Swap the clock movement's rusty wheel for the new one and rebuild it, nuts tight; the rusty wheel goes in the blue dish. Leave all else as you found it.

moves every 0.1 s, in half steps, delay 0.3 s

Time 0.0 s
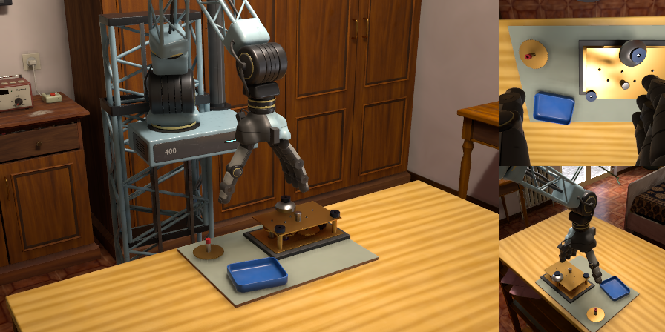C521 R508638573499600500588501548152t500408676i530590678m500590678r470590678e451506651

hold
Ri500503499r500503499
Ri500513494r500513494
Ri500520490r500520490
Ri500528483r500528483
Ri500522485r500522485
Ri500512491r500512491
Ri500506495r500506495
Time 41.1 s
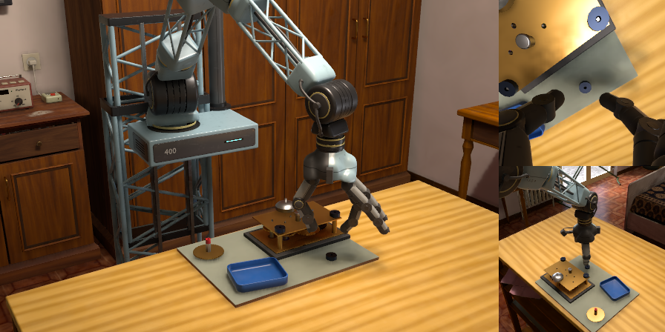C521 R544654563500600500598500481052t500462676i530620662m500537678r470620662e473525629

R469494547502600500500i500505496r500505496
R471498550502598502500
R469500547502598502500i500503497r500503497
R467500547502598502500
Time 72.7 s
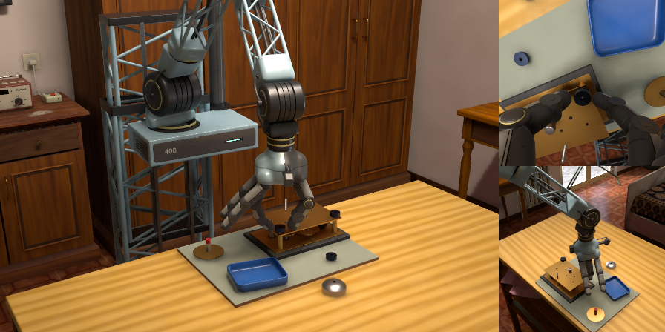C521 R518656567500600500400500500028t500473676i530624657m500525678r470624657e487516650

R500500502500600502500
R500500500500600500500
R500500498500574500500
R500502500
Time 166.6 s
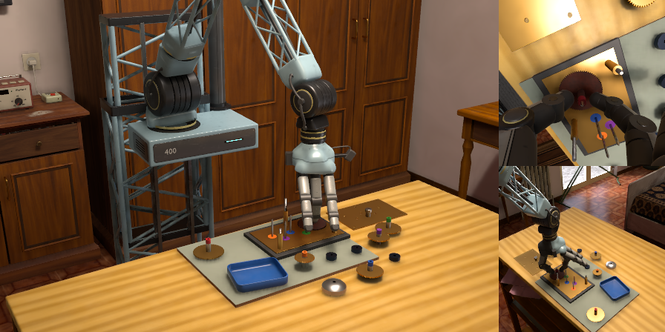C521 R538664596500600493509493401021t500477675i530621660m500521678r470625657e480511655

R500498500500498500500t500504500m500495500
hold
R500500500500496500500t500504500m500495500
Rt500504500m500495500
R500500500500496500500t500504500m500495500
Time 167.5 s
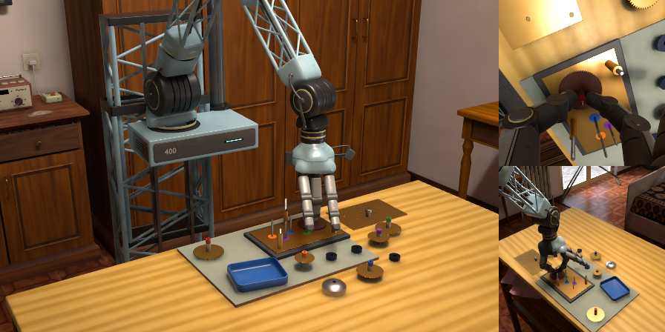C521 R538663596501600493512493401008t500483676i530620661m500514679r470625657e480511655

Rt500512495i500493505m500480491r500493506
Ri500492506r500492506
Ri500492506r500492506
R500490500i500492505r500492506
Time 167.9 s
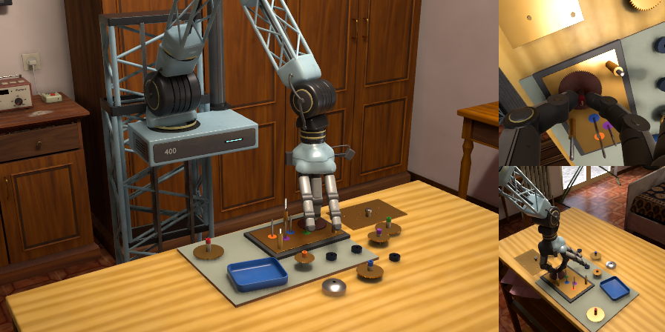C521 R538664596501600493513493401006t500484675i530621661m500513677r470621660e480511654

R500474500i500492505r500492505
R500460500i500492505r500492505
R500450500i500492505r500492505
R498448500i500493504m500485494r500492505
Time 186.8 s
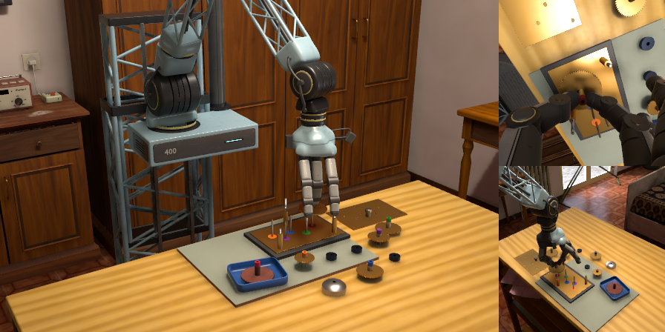C521 R538654596501600493512493401005t500485676i530595676m500514678r470594676e475507658

R500532500
R500524500
hold
hold
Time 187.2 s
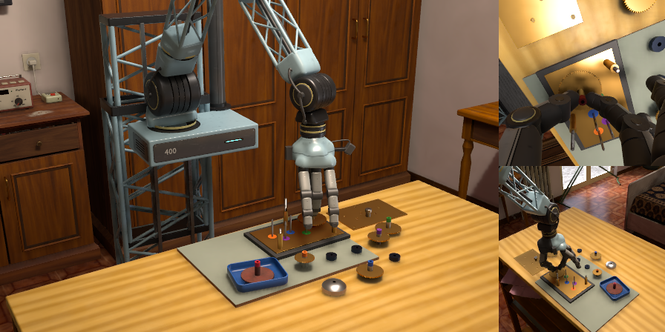C521 R538662596501600493513493401005t500485676i530595676m500513678r470594676e477510654

hold
R500500500
hold
R500500500500498500500t500505498m500491497
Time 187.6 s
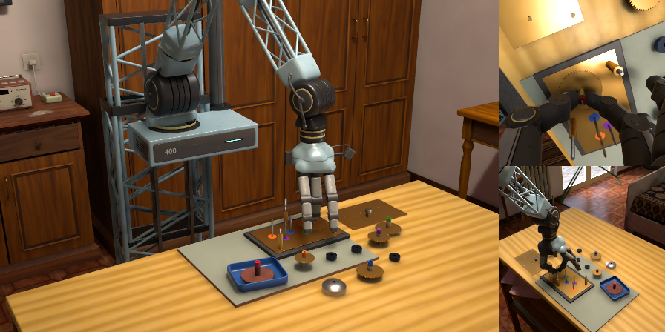C521 R538663596501600493513493401005t500485676i530595676m500513678r470594676e478511653

Rt500499500m500499500
R500500500500496500500m500501500
hold
R500500500500496500500t500499500m500501500
R500500500500496500500i500502499r500502499
R500494500t500495500i500504498m500505500r500504498
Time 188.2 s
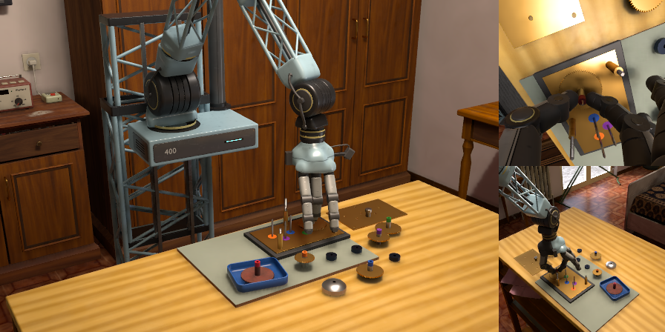C521 R538663596501600493515493401009t500483676i530595676m500515678r470594676e478511653

R500482500t500492499i500516491m500507499r500515492
R500472500t500494500i500520489m500505500r500520488
R500466500500502500500t500497500i500517490r500519488
R516466501i500515490r500516489
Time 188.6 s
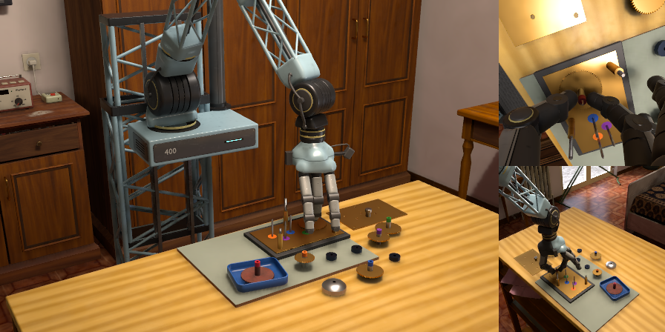C521 R538662596501600493517493402016t500480676i530600673m500519678r470600674e477510654

R549464500500498500500i500510492
R583470502502494500500r500506495
R607484502502494500500i500502498
R617496504500494500500
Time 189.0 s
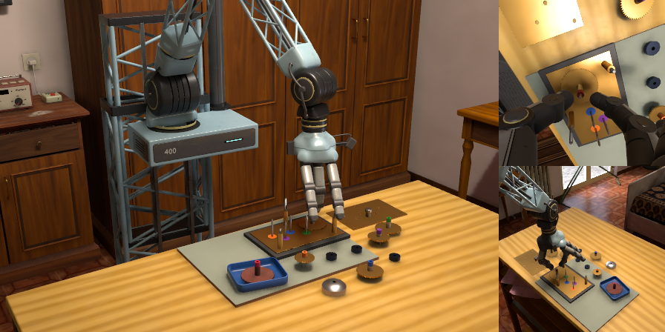C521 R540656596502600493516493402022t500477676i530620661m500522678r470621660e475508656

R621502505500492500500r500503497
R619506504500492500500i500505496
R615518504500494500500r500504496
R597534505498494498500i500503497
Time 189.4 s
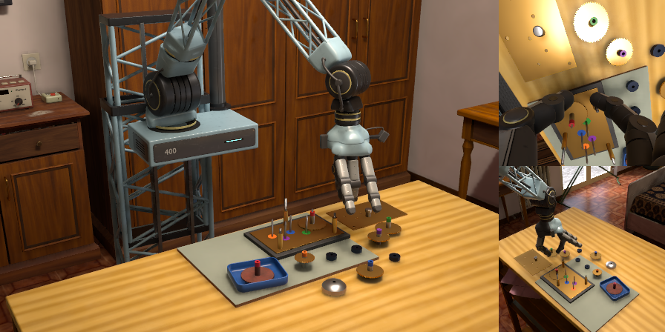C521 R564653597501600494521494402022t500477676i530621660m500522678r470622660e487515653

R564548503498496498500r500504496
R530544501
R510524500
hold
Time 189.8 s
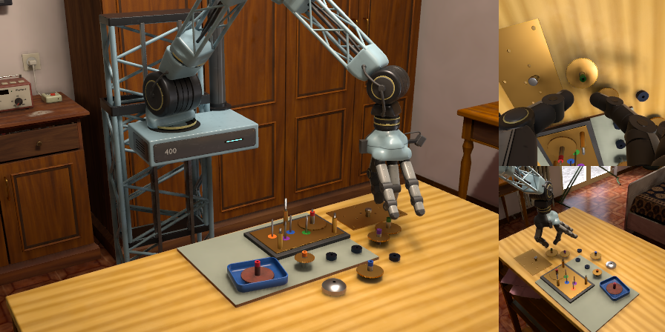C521 R583657598501600494525494403022t500477676i530624657m500522678r470622660e498522650

hold
hold
hold
hold
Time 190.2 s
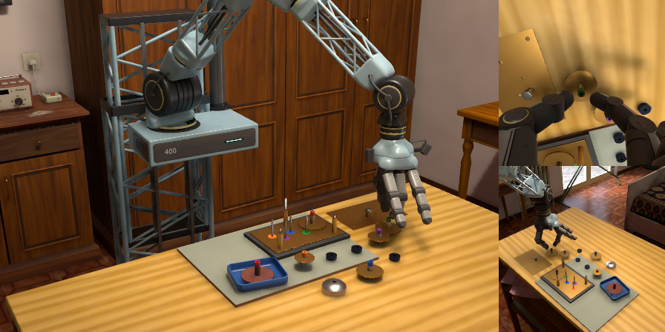C521 R585662598502600493525493403022t500477676i530625657m500522678r470622660e502526648

R498512498500506500500e501506492
R498524498500510500500
R498532500
R500528502500504500500
R500516502
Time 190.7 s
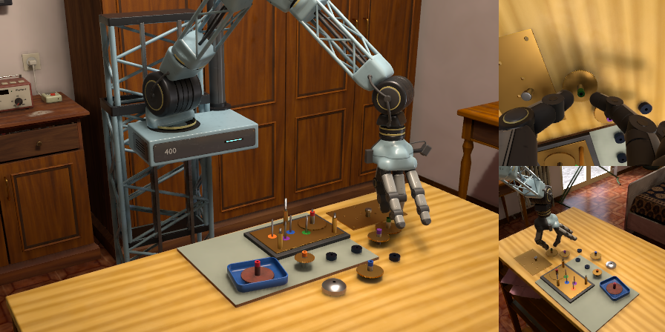C521 R585663598502600493522493403022t500477676i530625657m500522678r470622660e502526648

hold
R500500500
hold
hold
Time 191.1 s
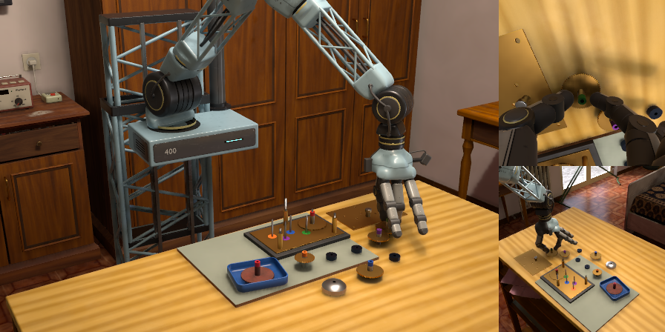C521 R585668598501600493520493402022t500477676i530625657m500522678r470622660e504528647

R500498500500498500500t500503500m500496500r500503497
Rt500505500m500494500
R500500500500496500500t500505500m500494500
R500500500500496500500t500505500m500494500
R498500500500496500500t500505500m500494500
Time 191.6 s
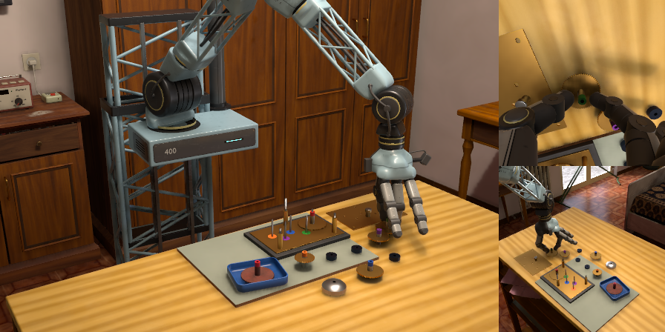C521 R585668598501600493520493402019t500478676i530625657m500520679r470621660e504528647

R498500500500496500500t500505500m500494499
Rt500501499m500496498
R500500500500498500500t500505498i500496503m500491496r500502498
R500500500500498500500t500508496i500493506m500485493r500498502
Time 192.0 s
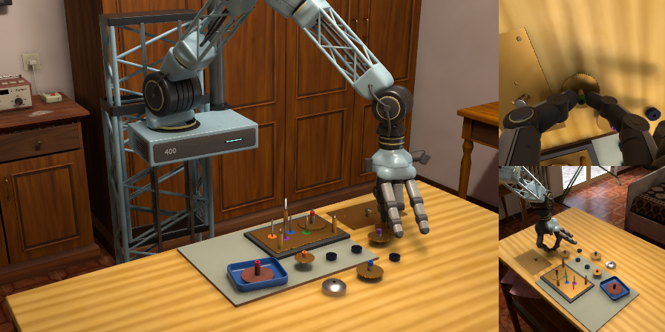C521 R585668598501600493523493403008t500483676i530625657m500514679r470621661e504528646

Rt500510496i500493506m500484493r500494505
Rt500511496i500492506m500484493r500492506
Ri500492506r500492506
Ri500492506r500494504
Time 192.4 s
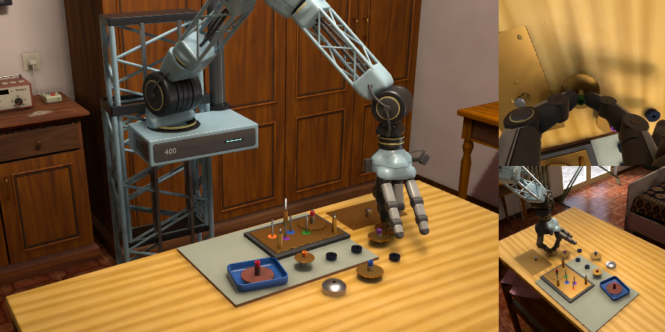C521 R585668598502600493525493403006t500483676i530620661m500512678r470619662e504528646

R500488500t500510496i500492505r500495503
R500466500i500492505r500496503
R494438499i500492505r500494503
R483414495i500492505
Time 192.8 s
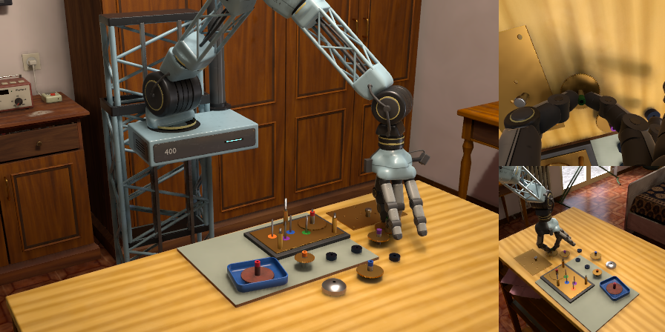C521 R585668598502600493525493403005t500484676i530611668m500512678r470610669e504528646

R459410491i500493504r500499500
R432422484
R406448480
R393476475
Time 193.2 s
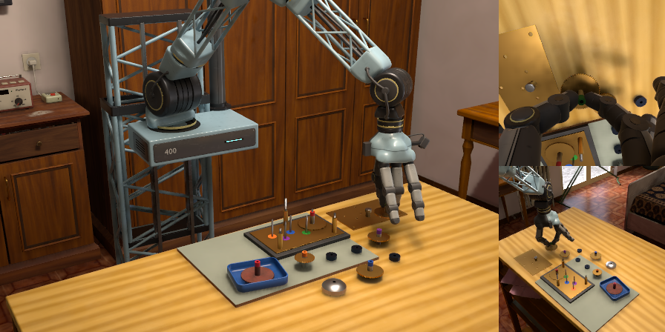C521 R581653597502600493525493403005t500484676i530600674m500512678r470599675e496521650

R389492475
R387498474
R387500474
R387504474
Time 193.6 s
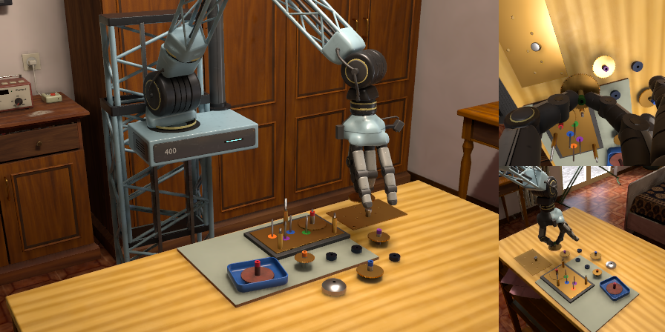C521 R564646593502600493525493403005t500484676i530598675m500512678r470600675e486514653

R402512479
R426522483
R455522490
R481514495
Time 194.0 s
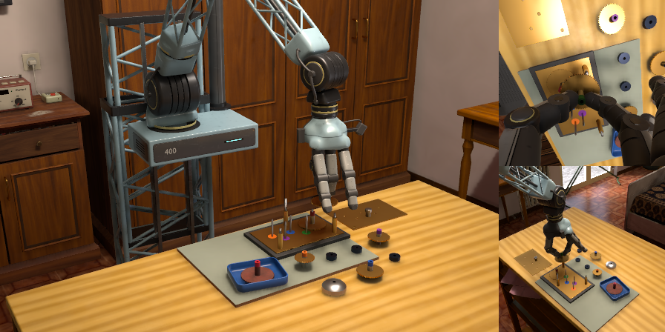C521 R542647588502600493525493403005t500484676i530598675m500512678r470601675e474509655

hold
R500500502
hold
hold
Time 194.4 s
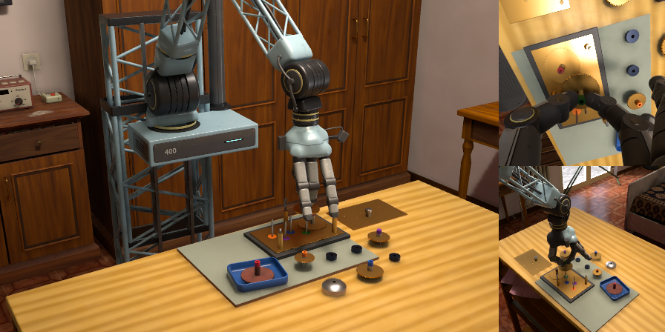C521 R534650586502600494525493403005t500484676i530598675m500512678r470601675e470508655

R502506500500502500500
R502512500
R502516500
R500514500
R500508500
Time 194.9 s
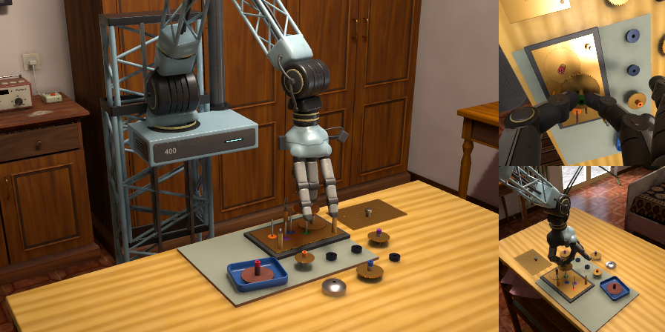C521 R534650586502600493524493403005t500484676i530598675m500512678r470601675e471508654

hold
hold
R500514500e498506489
R500532500
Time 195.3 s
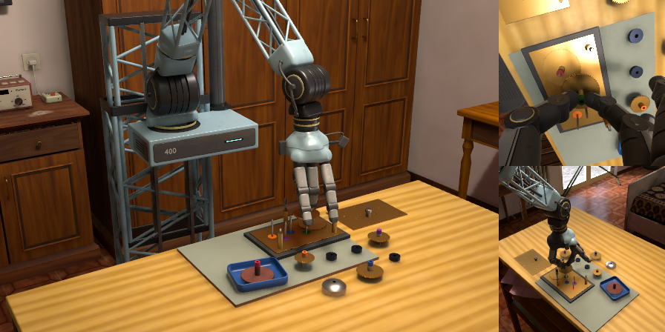C521 R534653586502600494524493403005t500484676i530598675m500512678r470601675e472509653

R498542500
R500540500
R500532500
R500524500
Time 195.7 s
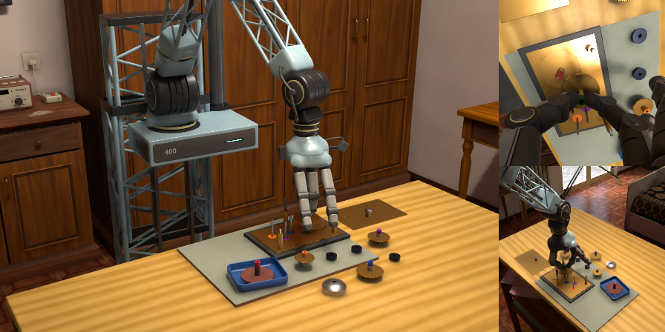C521 R534657586501600494524493403005t500484676i530598675m500512678r470601675e472510651

hold
hold
R498500500
hold
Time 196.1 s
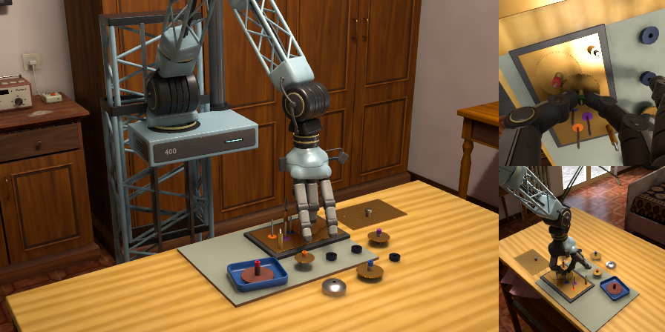C521 R534663586502600494524493403005t500484675i530598675m500512678r470601675e475513648

hold
R500500500500498500500t500505498i500499500m500492497r500504498
Rt500501500i500499500m500499500r500501500
R500500500500496500500t500499500i500501500m500501500
R500500500500496500500t500499500i500501500
R500500500500496500500t500499500m500500499
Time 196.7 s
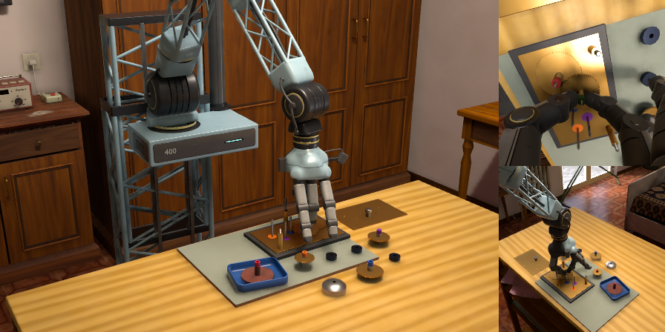C521 R534663586502600493525493403006t500483676i530597675m500513678r470602674e475513648

R500498500t500499500i500501499m500501500r500503498
R500488500t500495500i500507496m500506500r500508495
R500478500t500492500i500515491m500509500r500517489
R500468500t500494500i500516490m500506500r500514491
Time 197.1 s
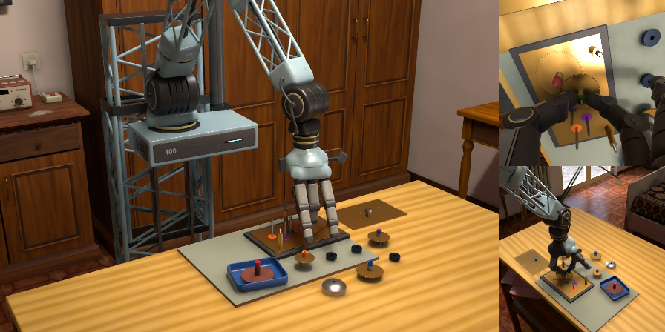C521 R534663586502600494527493404010t500482676i530598675m500515678r470599676e474513648

R503466496t500498500i500515490r500516488
R516464476500490500500i500512490r500509493
R534466453500480500500i500509493
R551478430500470500500i500506495r500505496
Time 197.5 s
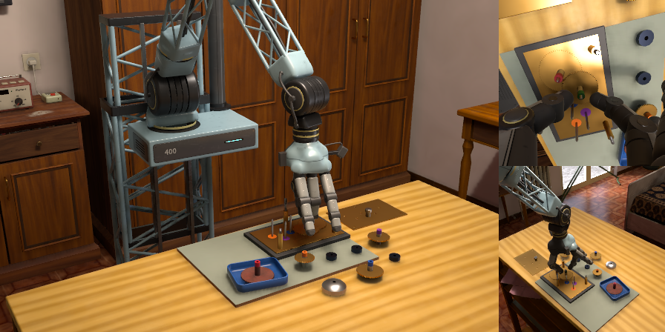C521 R534659586502600493527493404023t500476676i530613666m500522678r470611668e473511649

R561490417500466500500r500505496
R566498412500464500500r500505496
R566500410498462500500r500505496
R564502412498462498500r500505495
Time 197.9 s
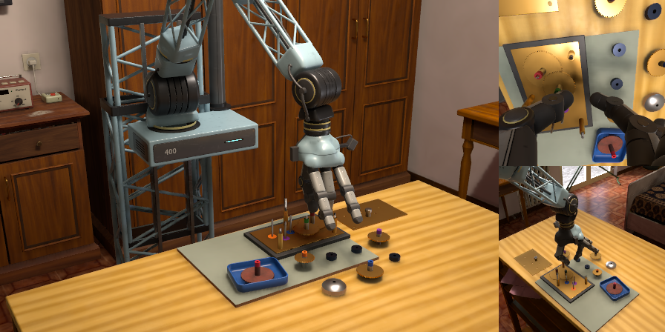C521 R541653576503600494541493409022t500476676i530624657m500522678r470616664e473513646

R564506414498462498500r500505496
R563516416498464498500
R560528421498468498500
R542542444498478498500r500504496e522568445
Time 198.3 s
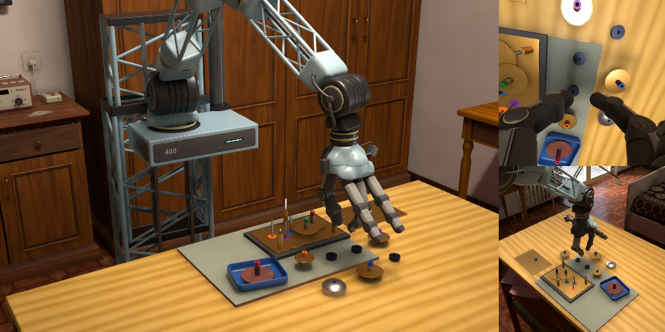C521 R554653559504600495563494423022t500476676i530625657m500522678r470621661e478525632

R524546468498488500500r500503497
R508530489498494500500r500503497
R502512498
hold
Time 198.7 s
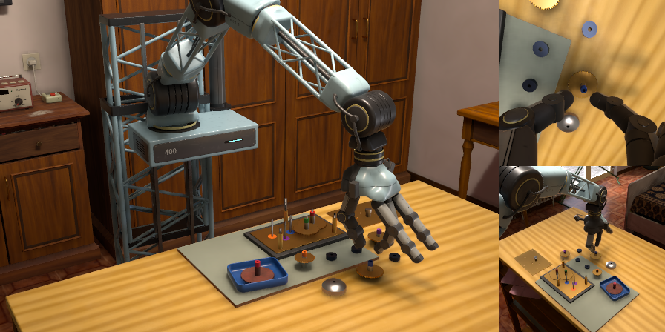C521 R565659545505600497577494437022t500476676i530625657m500522678r470622659e484540619

hold
hold
R498510500500506500500
R498522500500510500500
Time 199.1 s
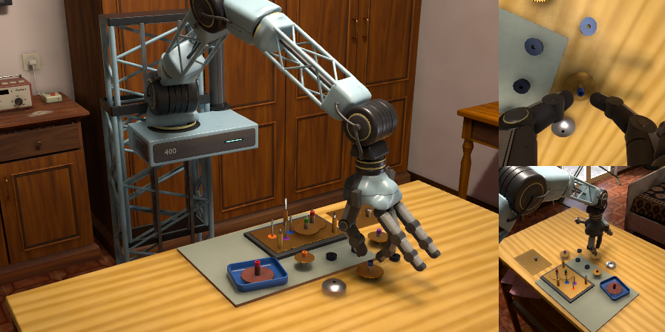C521 R566662544505600496578493438022t500476676i530625657m500522678r470622659e485543617

R498532500500510500500
R500528502
R500518502
hold
hold
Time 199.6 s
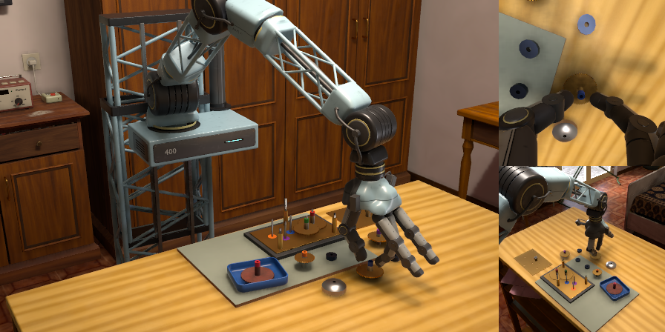C521 R565665544505600496575493434022t500476676i530625657m500522678r470622659e486544617

hold
R500498500500498500500t500502500m500498500r500503497
R500498500500496500500t500505500m500495500
Rt500505500m500495500
R500500500500496500500t500505500m500495500r500503497
